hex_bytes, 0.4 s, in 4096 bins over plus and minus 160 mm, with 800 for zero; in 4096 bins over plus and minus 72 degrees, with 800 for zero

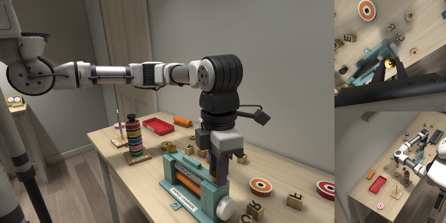R 92 269 336, 0 100 0, 19 0 -98, 27. Base. Camera 389, -2 32 95, 100 8 0

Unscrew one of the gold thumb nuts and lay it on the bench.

8098047FE80D804301FFF800800800
